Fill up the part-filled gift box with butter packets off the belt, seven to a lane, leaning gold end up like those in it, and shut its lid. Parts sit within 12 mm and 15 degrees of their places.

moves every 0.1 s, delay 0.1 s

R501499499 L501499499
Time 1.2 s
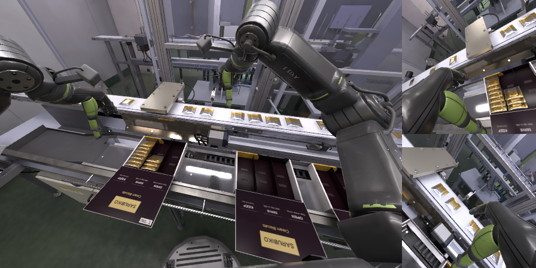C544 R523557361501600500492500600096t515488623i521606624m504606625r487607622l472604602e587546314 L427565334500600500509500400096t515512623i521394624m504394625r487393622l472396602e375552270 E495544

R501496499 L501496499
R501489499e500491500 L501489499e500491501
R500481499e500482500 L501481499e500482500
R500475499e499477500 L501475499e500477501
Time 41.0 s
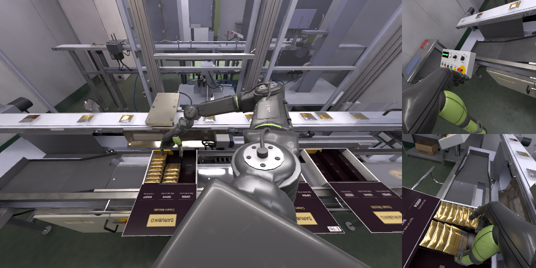C545 R466628351500590456402508517048t515504625i515590626m506544574r491540566l478539559e558558353 L376567240500600500583500444096t515512623i521394624m504394625r487393622l472396602e392555160 E444545

R515470519508529488500t501500500i500499500
R527471522509534489500t500501500i500497500
R538475524509536490500t500502500i500497500
R544476526509536490500
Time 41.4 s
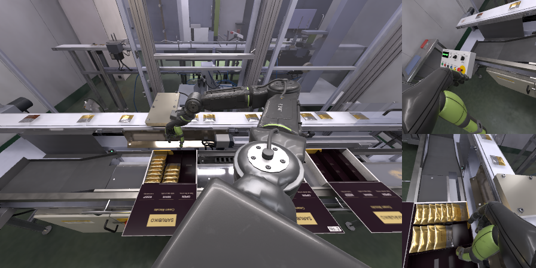C545 R473617359499594467419518556036t515511625i515581626m506544574r491540566l478539559e567554349 L376567240500600500583500444096t515512623i521394624m504394625r487393622l472396602e392555160 E444545

R545477526509536490500t500504500
R544478526509536491500t500504499i500495499m500500499r500500499
R543480525509536491500t500502500i500499500m500500501r499500500
R540486524508537494500m500500501
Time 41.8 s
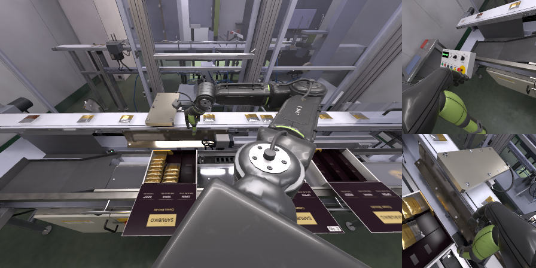C545 R489608369497598479456517588031t515515625i515578626m506544574r491540566l478539559e577551342 L376566240500600500583500444096t515512623i521394624m504394625r487393622l472396602e392555160 E444545

R538492525508538497500m500500501
R535496524508537499500
R534497524508537500500
R534498524508537500500
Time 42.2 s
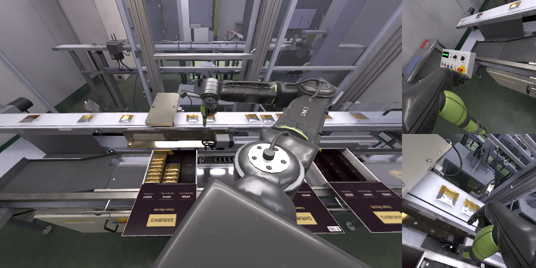C545 R508603382495600495518505598029t515516625i515577626m506544574r490540566l478539559e580550340 L376566240500600500583500444096t515512623i521394624m504394625r487393622l472396602e392555160 E444545

R534498523508538500500e495504505
R533498523508538501500
R532498523508537501500
R526498519507530500500
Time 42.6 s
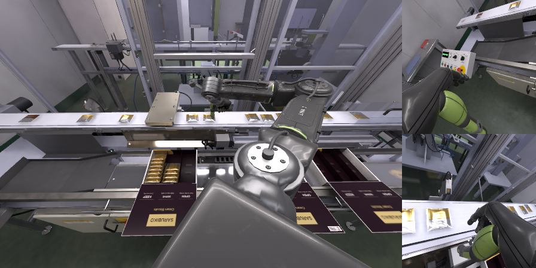C545 R523601393495599511567495574029t515516625i515577626m506544574r490540566l478539559e578550341 L376566240500600500583500444096t515512623i521394624m504394625r487393622l472396602e391555160 E444545

R519499513505521500500
R510499507503512500500
hold
hold
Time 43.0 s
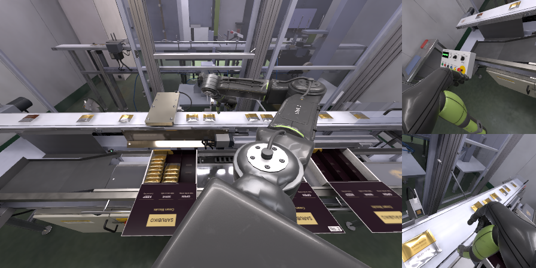C545 R532601400500598519588491547029t515516625i515577626m506544574r490540566l478539559e576551343 L376566240500600500583500444096t515512623i521394624m504394625r487393622l472396602e391555160 E444545

hold
hold
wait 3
B501501500
B505504500
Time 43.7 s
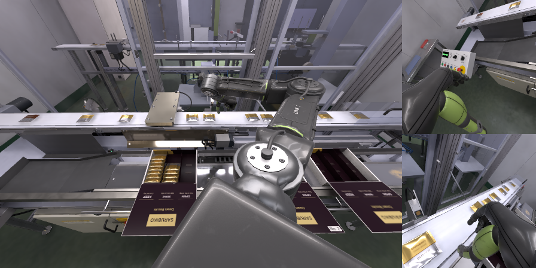C545 R532601400500598519588491546029t515516625i515577626m506544574r490540566l478539559e575551344 L376566240500600500583500444096t515512623i521394624m504394625r487393622l472396602e391555160 E444545

R499499499 B511508500
B518512500
B524516500
B530521500
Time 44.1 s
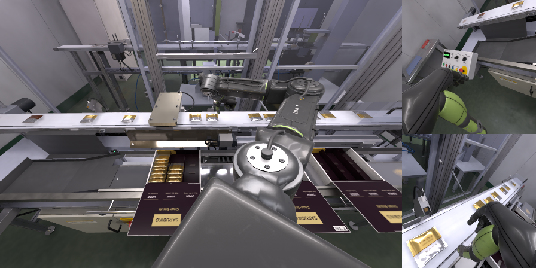C545 R531601400500598519588491546029t515516625i515577626m506544574r490540566l478539559e576551344 L375565240500600500583500444096t515512623i521394624m504394625r487393622l472396602e392555160 E444545

B535525500
B540528499
B544531499
B548534500
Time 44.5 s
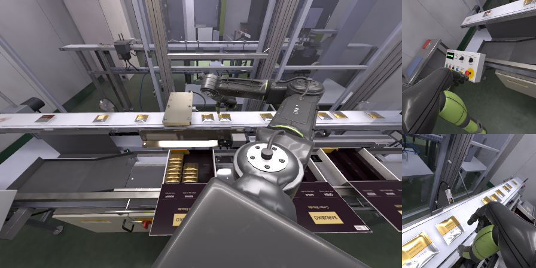C545 R531601400500598519588491546029t515516625i515577626m506544574r490540566l478539559e578551344 L375566240500600500583500444096t515512623i521394624m504394625r487393622l472396602e394555160 E444545

B552536500
B554538500
B556539500
B558541500
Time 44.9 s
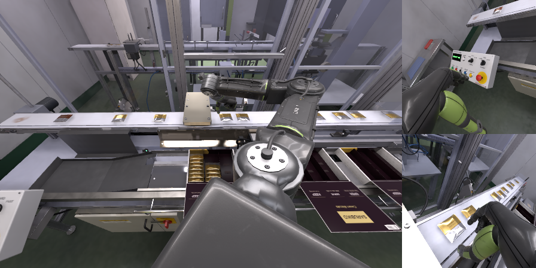C545 R532601400500598519588491546029t515516625i515577626m506544574r490540566l478539559e579551344 L375566240500600500583500444096t515512623i521394624m504394625r487393622l472396602e395555160 E444545

B559541499
B559541499
B558541500
B556540500
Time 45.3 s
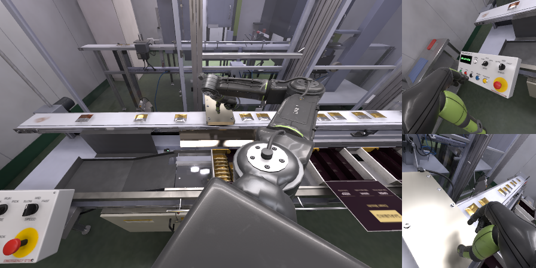C545 R532601400500598519588491546029t515516625i515577626m506544574r490540566l478539559e579551344 L376566240500600500583500444096t515512623i521394624m504394625r487393622l472396602e395555160 E444545

B555538500
B553536499
B549534500
R501499499 B545532500
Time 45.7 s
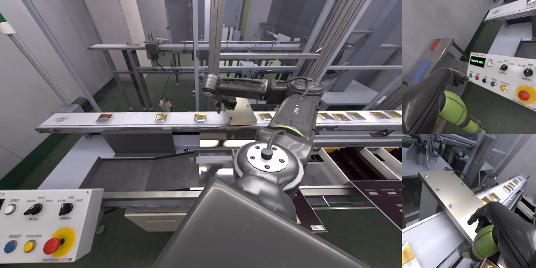C545 R532601400500598519588490546029t515516625i515577626m506544574r490540566l478539559e579551344 L376566240500600500583499444096t515512623i521394624m504394625r487393622l472396602e395555160 E444545

B541529500
B536525499
B530522500
B525518500
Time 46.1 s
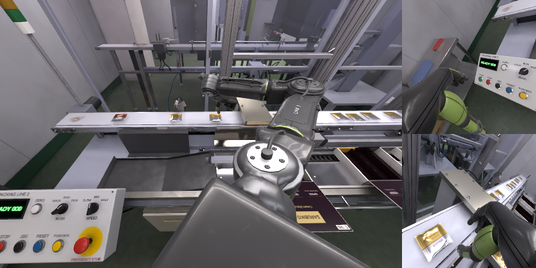C545 R532601400501598519588490546029t515516625i515577626m506544574r490540566l478539559e578551344 L376566240501600500583499444096t515512623i521394624m504394625r487393622l472396602e394555160 E444545

B519513500
B513508500
B506504500
hold
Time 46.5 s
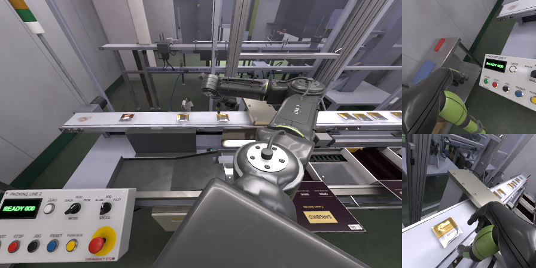C545 R532601400501598519588490546029t515516625i515577626m506544574r490540566l478539559e577551343 L376566240501600500583499444096t515512623i521394624m504394625r487393622l472396602e393555160 E444545

hold
hold
hold
hold
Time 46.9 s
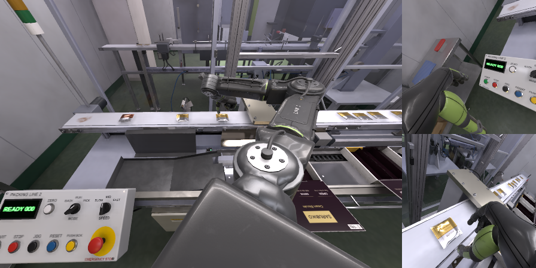C545 R532601400500598519588491546029t515516625i515577626m506544574r490540566l478539559e575551344 L375566240500600500583500444096t515512623i521394624m504394625r487393622l472396602e391555160 E444545

hold
hold
hold
R502504497497507501500
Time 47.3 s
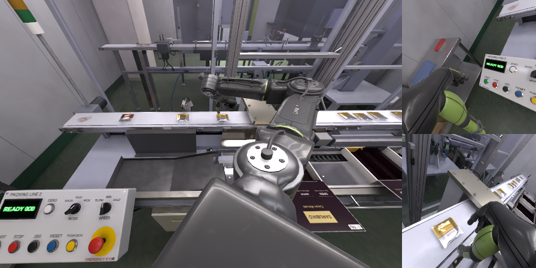C545 R532601400500598519588491546029t515516625i515577626m506544574r490540566l478539559e575551344 L376566240500600500583500444096t515512623i521394624m504394625r487393622l472396602e392555160 E444545

R503510495493515502500
R504519494489524502500
R504526494487530502500
R503529499490526502500
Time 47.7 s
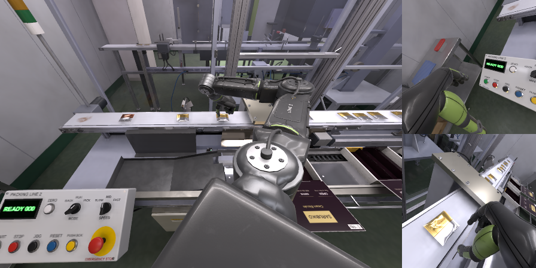C545 R533608398501600507598497522029t515516625i515577626m506544574r490540566l478539559e571552347 L376566240500600500583500444096t515512623i521394624m504394625r487393622l472396602e391555161 E444545

R502526504495518501500
R501515504499509500500
R501504500500503500500
hold
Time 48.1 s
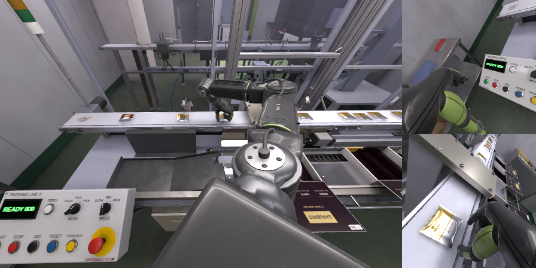C545 R534617399501600500600499499029t515516625i515577626m506544574r490540566l478539559e563555351 L376566240500600500583500444096t515512623i521394624m504394625r487393622l472396602e392555160 E444545

hold
hold
hold
R499498500
hold
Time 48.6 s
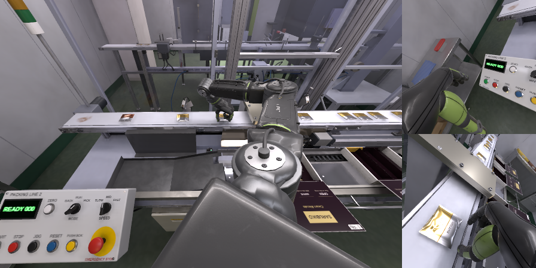C545 R534617399501600500600499499029t515516625i515577626m506544574r490540566l478539559e563555351 L376566240500600500583500444096t515512623i521394624m504394625r487393622l472396602e392555160 E444545

hold
hold
R500503499
R500508500
R500508501501501500500
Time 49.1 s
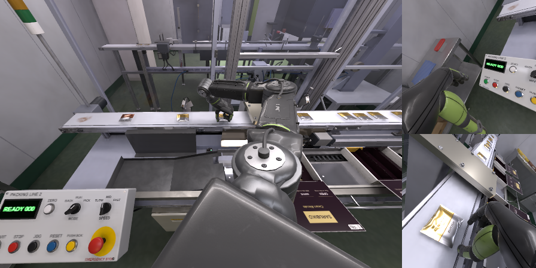C545 R534618399501600500600499499029t515516625i515577626m506544574r490540566l478539559e563555351 L376566240500600500583500444096t515512623i521394624m504394625r487393622l472396602e391555160 E444545

R500504503
R501501505500500500500
R501499508
R501499515500499500500
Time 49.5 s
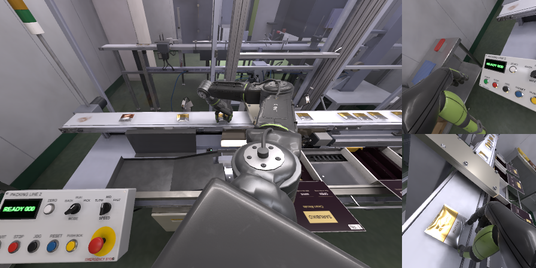C545 R534620401501600500600499498030t514516625i515577626m506544574r490540566l478539559e562556352 L376566240500600500583500444096t515512623i521394624m504394625r487393622l472396602e392555160 E444545

R500499521500498500500
R500499523t501500500
R500499522501499500500
R501499516501499500500
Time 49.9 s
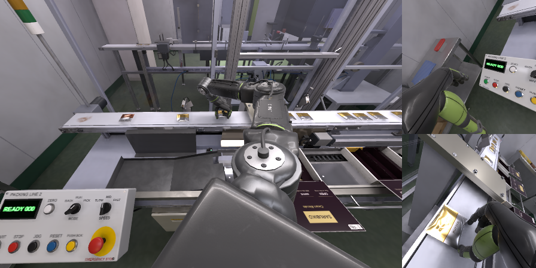C545 R534620411501600500600499500030t514516625i515577626m506544574r490540566l478539559e557557354 L376566240500600500583500444096t515512623i521394624m504394625r487393622l472396602e392555160 E444545

R501499509
R500501503t501500500
R500502500
Rt502500499
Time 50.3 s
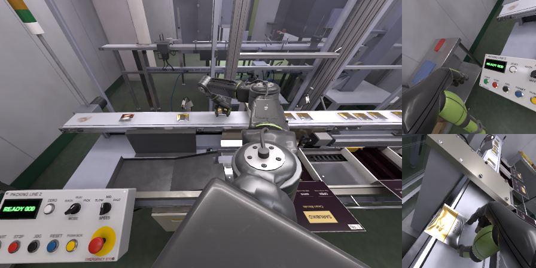C545 R534620415500600500600500500029t514516624i515578626m506544574r490540566l478539559e553558356 L376566240500600500583500444096t515512623i521394624m504394625r487393622l472396602e392555161 E444545

R501503499i501500499
hold
R500502499t500499501
R501501499t499492501i500507500
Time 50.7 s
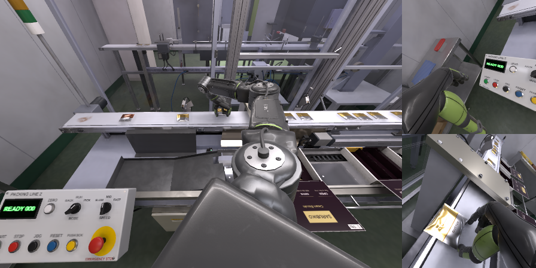C545 R534620415501600501600499500029t516516623i515578625m506544574r490540566l478539559e553558356 L376566240500600500583500444096t515512623i521394624m504394625r487393622l472396602e392555161 E444545

R501497498t499479500i500520500
R500493498t500476499i500517500
R500489501t500484499i500509500
R500489505t500498500
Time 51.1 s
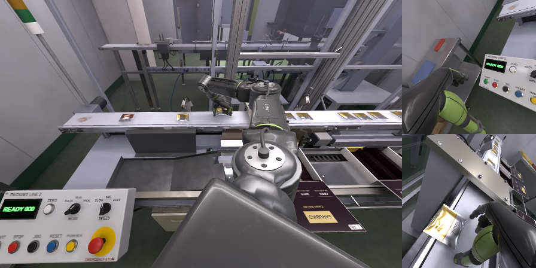C545 R534619414500600500600500501058t515496624i515596625m506544574r490540566l478539559e554558355 L376566240500600500583500444096t515512623i521394624m504394625r487393622l472396602e392555160 E444545

R500492512t500504501
R500496518
R499498522500500499500i500499500
R499498522
